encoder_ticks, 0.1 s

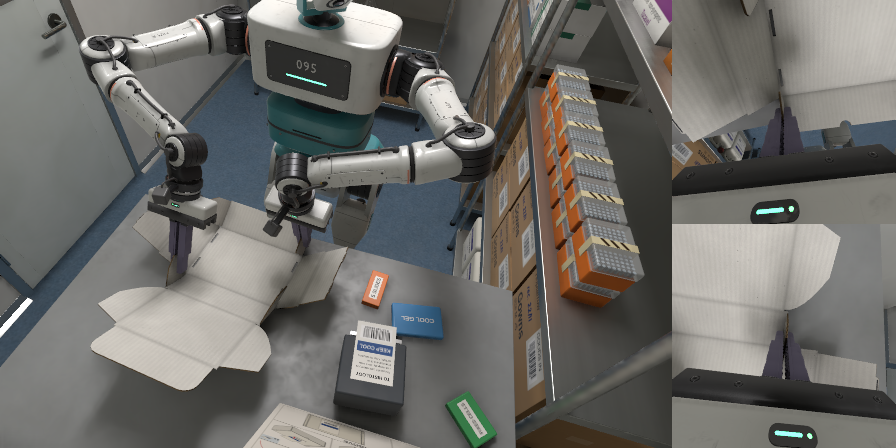R joints 93 30 -100 100 65 -72 74, 566 -110 52, 45 1 -90, 1 -100 0, 5. L joints 100 30 -106 101 108 -82 69, 391 108 52, -21 0 -98, 1 -100 0, 2. Torso joints 336. Base. Camera 906 330 786, -62 -18 -77, -36 93 7
3105,2394,906,3185,2790,1227,2895,5,3190,2385,846,3201,3282,1112,2828,2,336,0,0,2048

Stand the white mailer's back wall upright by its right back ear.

3104,2394,906,3187,2787,1230,2896,20,3192,2387,846,3207,3276,1116,2833,0,336,0,0,2048
